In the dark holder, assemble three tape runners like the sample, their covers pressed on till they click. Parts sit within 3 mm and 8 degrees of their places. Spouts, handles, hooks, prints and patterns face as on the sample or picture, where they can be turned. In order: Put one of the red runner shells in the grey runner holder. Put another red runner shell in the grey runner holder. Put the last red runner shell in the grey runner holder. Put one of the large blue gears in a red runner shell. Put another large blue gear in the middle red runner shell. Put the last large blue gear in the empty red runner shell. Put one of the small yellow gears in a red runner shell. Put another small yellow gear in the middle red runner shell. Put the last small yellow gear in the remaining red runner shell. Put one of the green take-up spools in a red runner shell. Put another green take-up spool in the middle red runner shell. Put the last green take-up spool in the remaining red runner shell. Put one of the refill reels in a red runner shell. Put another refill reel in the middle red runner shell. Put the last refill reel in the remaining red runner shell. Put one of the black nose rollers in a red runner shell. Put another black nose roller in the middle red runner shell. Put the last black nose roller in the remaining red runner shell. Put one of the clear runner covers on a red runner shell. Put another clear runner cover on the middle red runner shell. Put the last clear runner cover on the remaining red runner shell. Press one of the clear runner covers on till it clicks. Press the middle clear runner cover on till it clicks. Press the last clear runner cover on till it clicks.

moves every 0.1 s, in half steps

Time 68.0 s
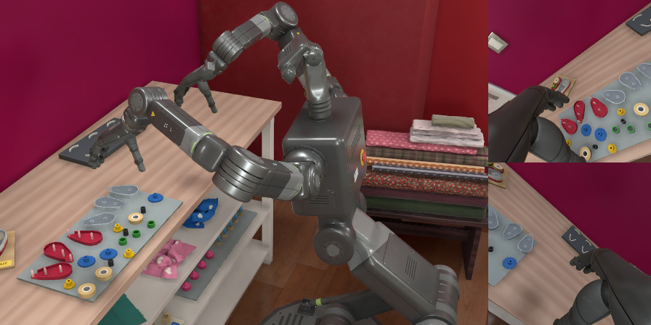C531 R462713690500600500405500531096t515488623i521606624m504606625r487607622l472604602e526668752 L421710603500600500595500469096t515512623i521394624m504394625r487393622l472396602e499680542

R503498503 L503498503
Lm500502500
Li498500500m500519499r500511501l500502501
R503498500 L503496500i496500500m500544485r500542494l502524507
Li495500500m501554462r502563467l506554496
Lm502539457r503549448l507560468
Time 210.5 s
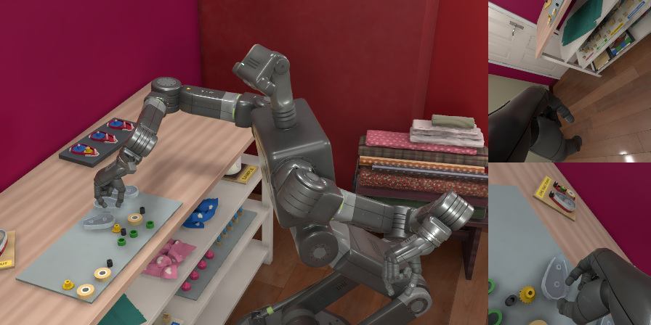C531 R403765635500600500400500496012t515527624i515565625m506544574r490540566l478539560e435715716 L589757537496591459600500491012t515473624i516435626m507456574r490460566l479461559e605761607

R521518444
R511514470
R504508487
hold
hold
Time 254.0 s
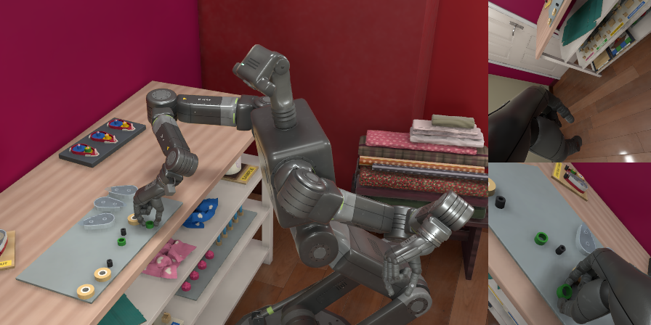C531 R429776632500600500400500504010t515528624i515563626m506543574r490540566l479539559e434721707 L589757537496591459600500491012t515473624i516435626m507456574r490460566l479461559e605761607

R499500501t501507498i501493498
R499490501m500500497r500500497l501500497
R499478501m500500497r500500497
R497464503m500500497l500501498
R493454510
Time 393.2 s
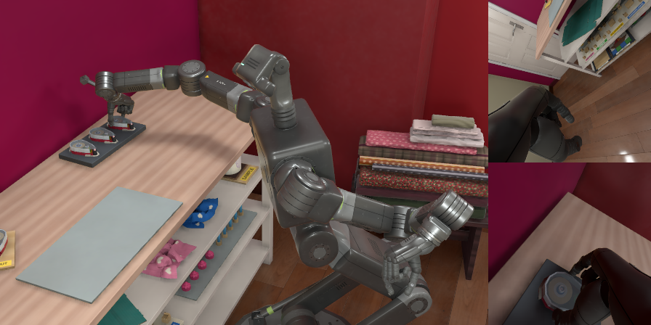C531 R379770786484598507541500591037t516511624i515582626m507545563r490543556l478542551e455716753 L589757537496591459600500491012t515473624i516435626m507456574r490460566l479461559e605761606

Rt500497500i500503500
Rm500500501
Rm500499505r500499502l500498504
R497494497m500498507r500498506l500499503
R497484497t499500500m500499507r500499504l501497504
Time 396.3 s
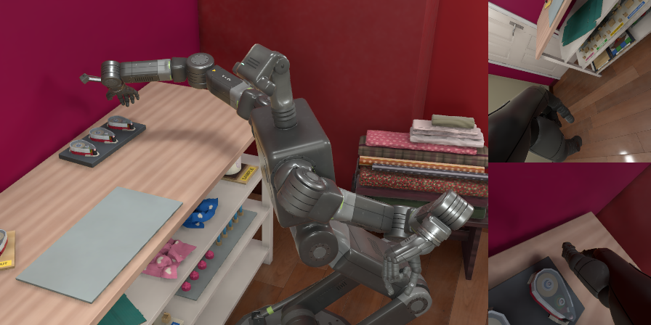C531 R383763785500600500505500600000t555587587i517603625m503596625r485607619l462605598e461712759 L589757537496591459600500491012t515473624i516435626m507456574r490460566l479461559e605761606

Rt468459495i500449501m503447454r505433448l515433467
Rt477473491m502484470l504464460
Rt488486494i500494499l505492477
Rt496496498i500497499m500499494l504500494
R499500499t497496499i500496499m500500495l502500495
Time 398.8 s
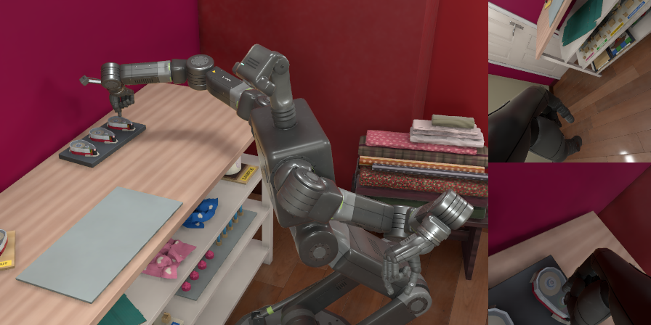C531 R382763784500600500504500600000t521544580i517552626m506544574r490540567l478538559e461713759 L589757537496591459600500491012t515473624i516435626m507456574r490460566l479461559e605761607

R477480450500488500500i501496499e486482485
R465494428501486499500
R456498415500486500500
R457504416500484500500
R464502430500486500500
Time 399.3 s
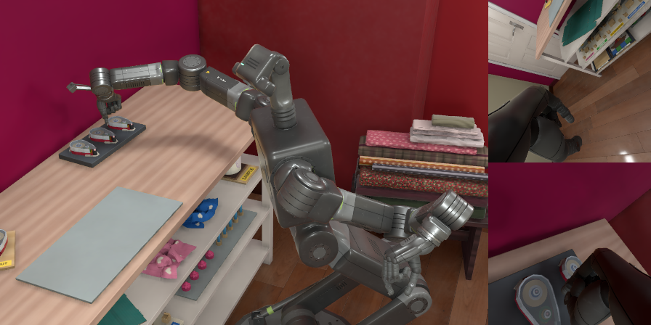C531 R373762766500600500491500600000t521544580i517548625m506544574r490540567l478538559e455711752 L589757537496591459600500491012t515473624i516435626m507456574r490460566l479461559e605761606

R478502453500490500500
R487502475500494500500
R494502489
hold
hold
hold
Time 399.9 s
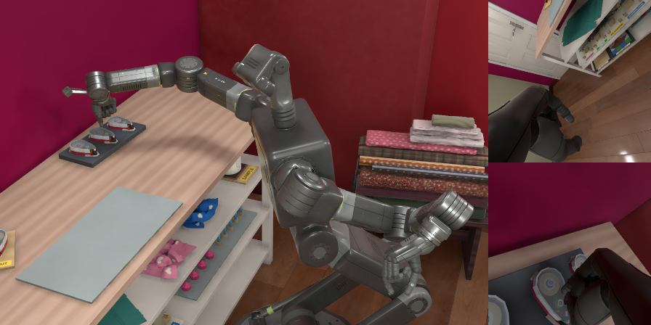C531 R371763761500600500487500599000t521544580i518548625m506544574r490540567l478538559e452711749 L589757537496591459600500491012t515473624i516435626m507456574r490460566l479461559e605761607

R500510500
R500520500
R499524499
R500522497
R500522497
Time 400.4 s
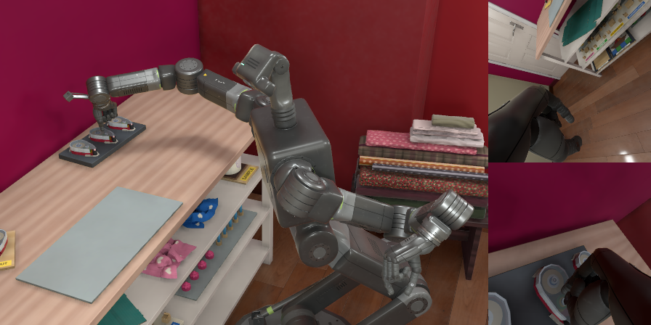C531 R371767761500600500487500599000t521544580i518548625m506544574r490540567l478538559e452713750 L589757537496591459600500491012t515473624i516435626m507456574r490460566l479461559e605761607

R499522499
R497526497
R498532496i499501500
R498538496
R498542496
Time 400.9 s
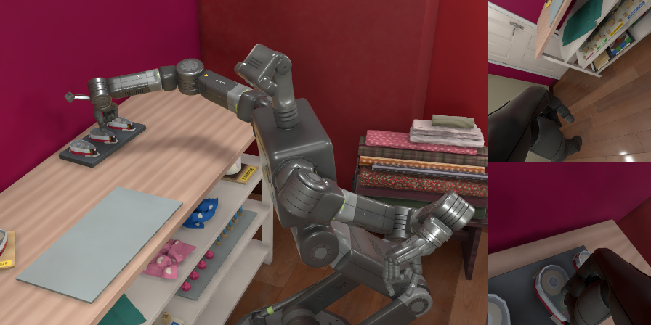C531 R371768762498600501488499599000t521544580i518545623m506544574r490540567l478538559e452714750 L589757537496591459600500491012t515473624i516435626m507456574r490460566l479461559e605761607

R498542496i500501500
hold
hold
R497544495
Ri499503501
R498544493i499504501
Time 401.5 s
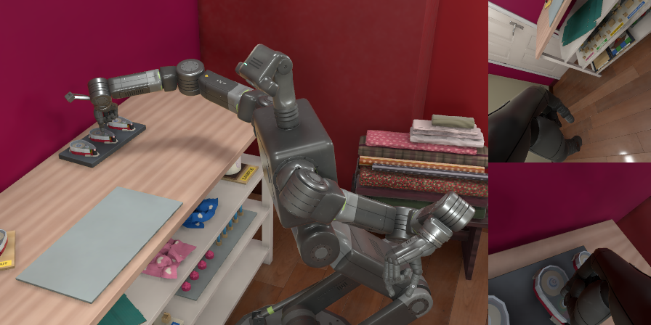C531 R371768762497600501488498599000t521543580i518544623m506544574r490540567l478538559e452714750 L589757537496591460600500491012t515473624i516435626m507456574r490460566l479461559e605761606

Ri499505502
hold
Ri499505502
Ri499507502
R498538496i498508502e503500503
R498520496
R497506497i498508502
R499496499i498508502
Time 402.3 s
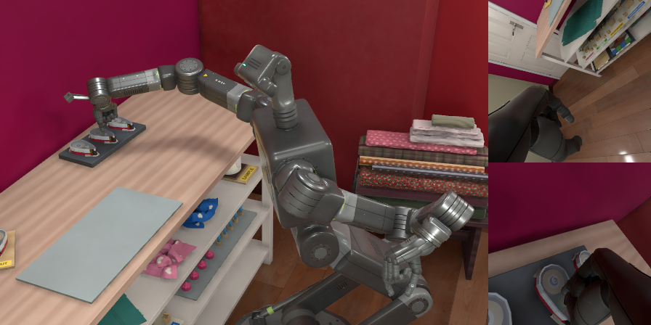C531 R371768761499600501488499599000t521544580i517547624m506544574r490540567l478538559e452713749 L589757537497591459600500491012t515473624i516435626m507456574r490460566l479461559e605762606

R498486496i498508502
R498472496499498499500
R492466482500494500500i500501500
R482474463500490500500i500498499
R470488438500488500500i500498499
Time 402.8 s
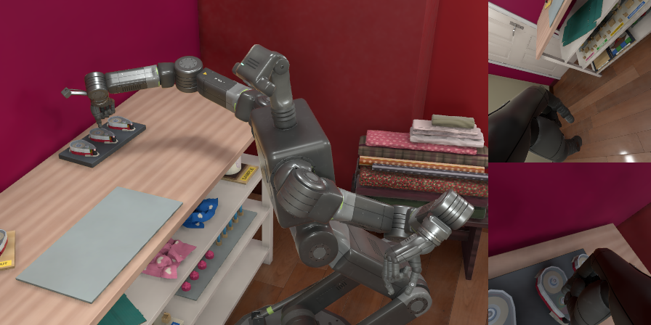C531 R369762758500600500484500599000t521544580i517548624m506544574r490540567l478538559e451711748 L589757537496591459600500491012t515473624i516435626m507456574r490460566l479461559e605761607

R459498420501486499500i500502501
R456502415501486499500i500502501
R459504420500484500500e467498447
R470504441500488500500
R483502466500492500500
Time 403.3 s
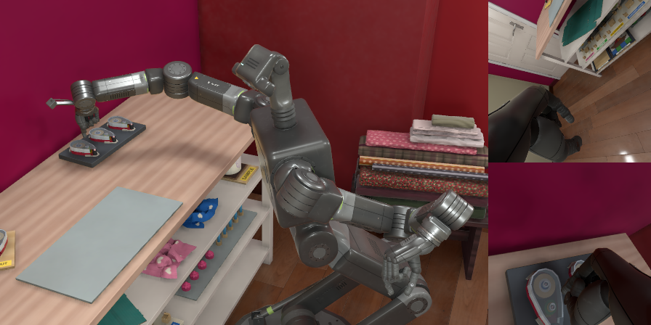C531 R360762740500600500472500596000t521544580i517548625m506544574r490540567l478538559e443710736 L589757537496591459600500491012t515473624i516435626m507456574r490460566l479461559e605761607

R491502484
hold
hold
hold
R500512500
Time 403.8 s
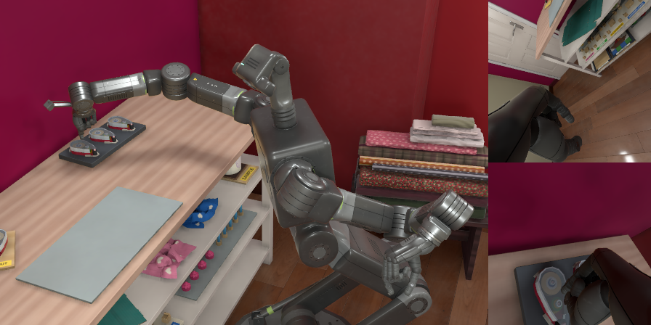C531 R359762738500600500470500596000t521544580i517548625m506544574r490540567l478538559e443711734 L589757537496591459600500491012t515473624i516435626m507456574r490460566l479461559e605761607

R500522500
R500526500
R499524499
R499522499
R501522499
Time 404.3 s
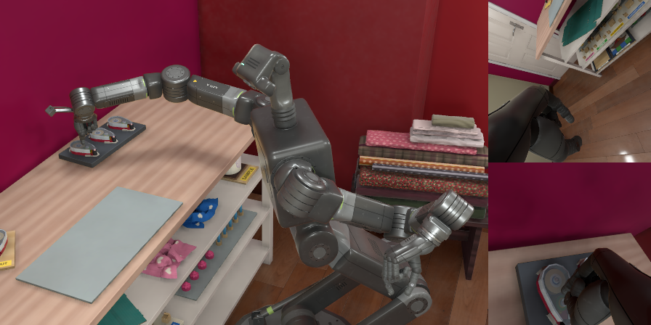C531 R359767738500600500471500596000t521544580i518548624m506544574r490540567l478538559e442713735 L589757537496591459600500491012t515473624i516435626m507456574r490460566l479461559e605761607

R500526497
R499534499
R500538497500498497500i499501500
R498544496
Ri499503501
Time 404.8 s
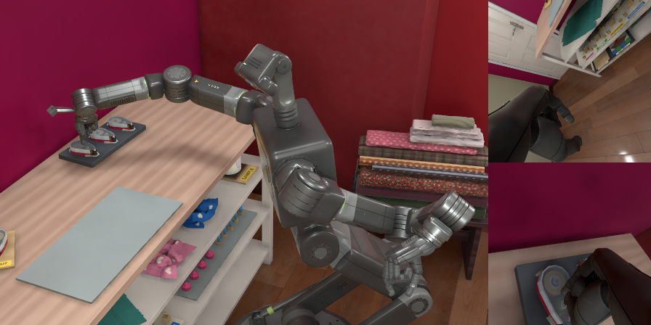C531 R359768739497600501471498596000t521544580i518544623m506544574r490540567l478538559e443714735 L589757537496591459600500491012t515473624i516435626m507456574r490460566l479461559e605761607

Ri499501501
Ri499503501
Ri499505502
Ri499505502
R501534490i499506502
R500518492i498508503
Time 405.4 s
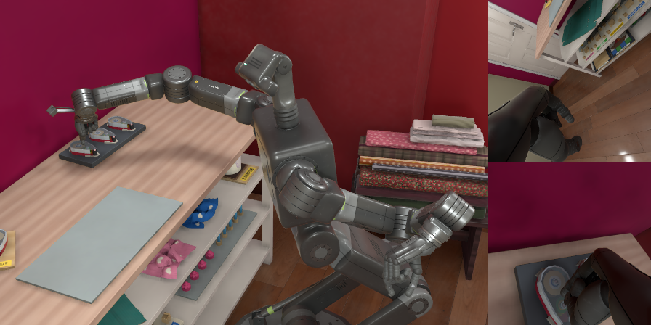C531 R359768739498600501471499596000t521544580i518544623m506544574r490540567l478538559e442714735 L589757537496591459600500491012t515473624i516435626m507456574r490460566l479461559e605761606

R500506494
R500494497i498507502
R500478497i498507502
R501456499e506470500
R511438497i500499500
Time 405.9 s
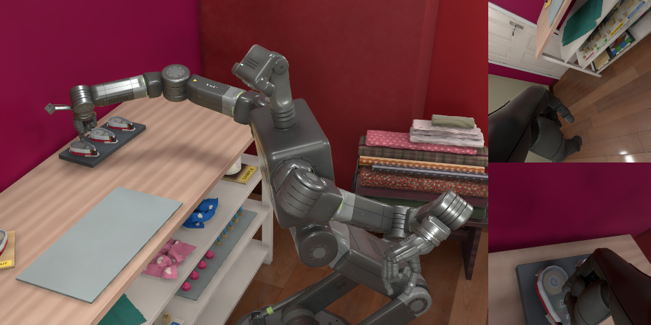C531 R359764738500600500470500595000t521544580i516553626m506544574r490540567l478538559e443711735 L588757537497591459600500491012t515473624i516435626m507456574r490460566l479461559e605761606

R526432491i501496499
R546436488i501496499
R566444484
R580458480
R588474477i500499500
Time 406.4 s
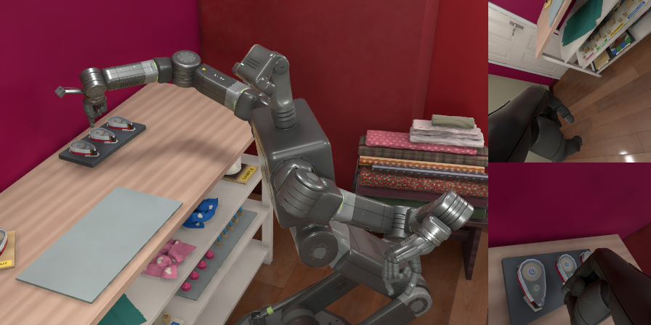C531 R372749735499600500470499595000t521544580i517548625m506544574r490540567l478538559e451704745 L589757537496591459600500491012t515473624i516435626m507456574r490460566l479461559e605761607

R592490475e542494551
R592498475e544494547
R585500477
R570502479
R549502485e519496517
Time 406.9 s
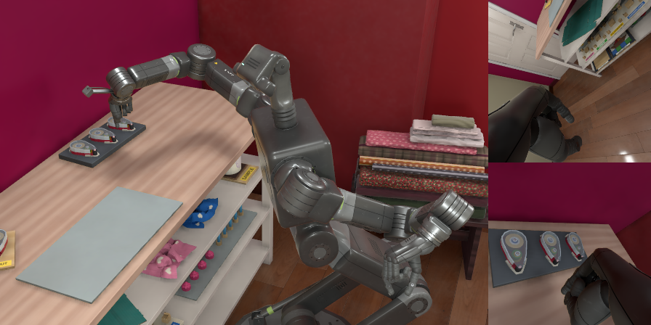C531 R394747729499600500470499595000t521544580i517548624m506544574r490540567l478538559e461703756 L589757537496591459600500491012t515473624i516435626m507456574r490460566l479461559e605761607

R526502491e516484509
R512500495
hold
hold
hold
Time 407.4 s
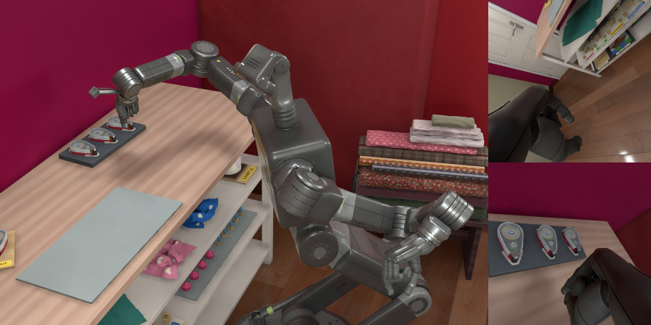C531 R398747728500600500470500595000t521544580i517548624m506544574r490540567l478538559e463701757 L589757537496591459600500491012t515473624i516435626m507456574r490460566l479461559e605761607

Rt500500502i499503501
Rt499498518i498517504
Rt496481538i497537504
Rt495458540i499548499
Rt496448522i500539495l501501500
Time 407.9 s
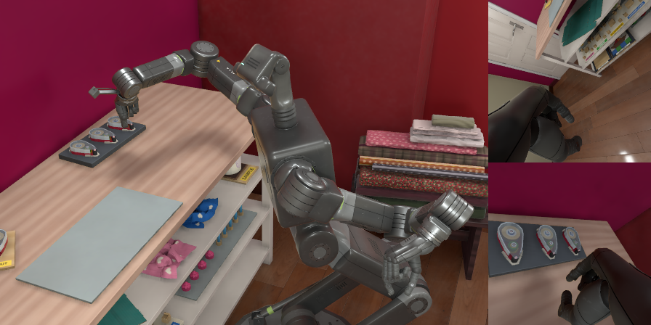C531 R398747728500600500470500595022t517526619i515583629m506544574r490540567l478538559e463701757 L589757537496591459600500491012t515473624i516435626m507456574r490460566l479461559e605761607

Rt498464505
Rt499483498
Rt499493499i500506498
hold
hold
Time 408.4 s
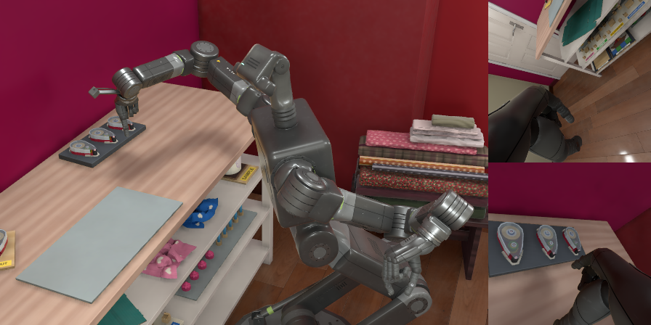C531 R398747728500600500470500595070t515488623i515603625m506544574r490540567l479539559e463701757 L589757537496591459600500491012t515473624i516435626m507456574r490460566l479461559e605761607

hold
Lt500502501i499496500m499500502
Lt500512502i500485502m499500514r500501506l500500502
Lt500526502i501475501m498484537r499498529l502503517
Lt501532499i502468498m498452546r496466552l499485542
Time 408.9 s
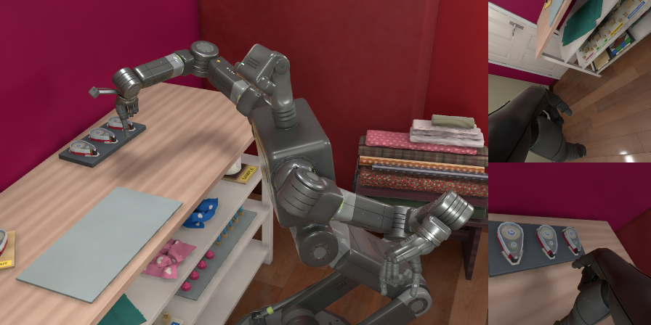C531 R398747728500600500470500595071t515488623i515604624m506544574r490540567l479539559e463701757 L589757537496591459600500491045t515492627i516414628m505449603r490461587l480464572e605761607

Lt501527497i504475497m498442533r496439546l493450544
Li505486497m500463513r499443523l492438523
Lt500507498m500481500r501471503l494453499
Lm500491499r501486498l499481494
hold
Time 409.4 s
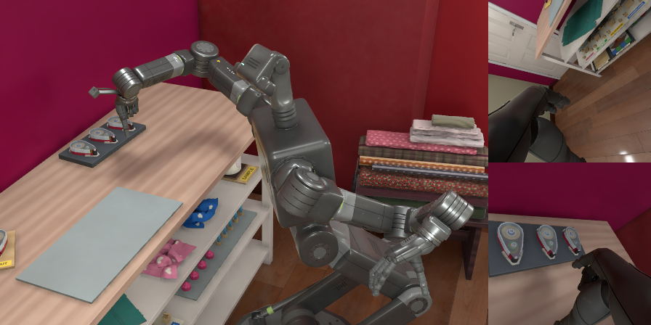C531 R398747728500600500470500595071t515488623i515604624m506544574r490540567l479539559e463701757 L589757537496591459600500491096t515513623i521398626m504395625r488396622l472399604e605761607

Ll501498499
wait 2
Ll500499500
hold
Ll500499499
hold
Ll500499499
Ll500501501
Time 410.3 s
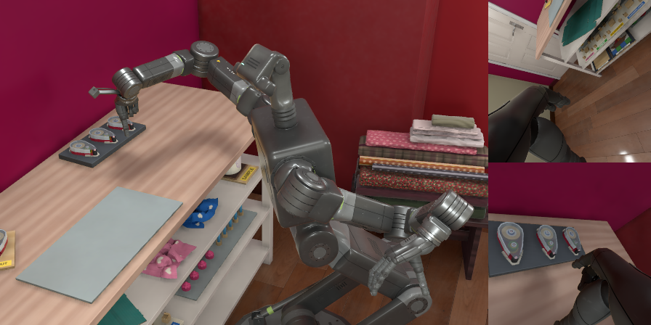C531 R398747728500600500470500595071t515488623i515604624m506544574r490540567l479539559e463701757 L589757537496591459600500491096t515513623i521398626m504394625r488394622l472396602e605761607

hold
Ll500500501
Ll500499499
hold
hold
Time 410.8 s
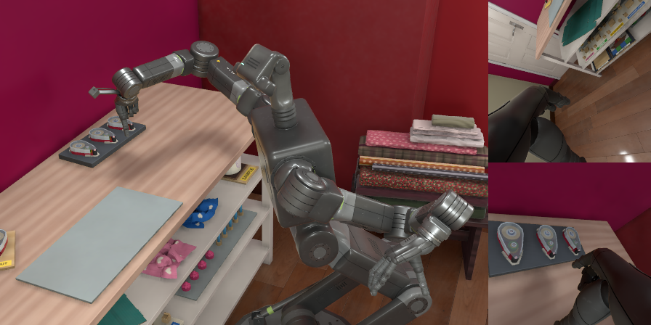C531 R398747728500600500470500595071t515488623i515604624m506544574r490540567l479539559e463701757 L589757537496591459600500491096t515513623i521398626m504394625r488394622l473398604e605761607

hold
hold
hold
hold
hold
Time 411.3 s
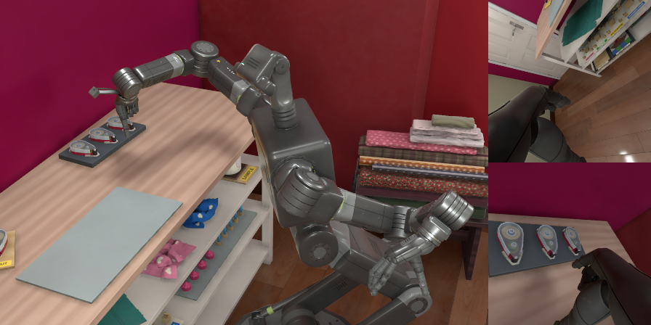C531 R398747728500600500470500595071t515488623i515604624m506544574r490540567l479539559e463701757 L589757537496591459600500491096t515513623i521398626m504394625r488394622l473399604e605761607

done
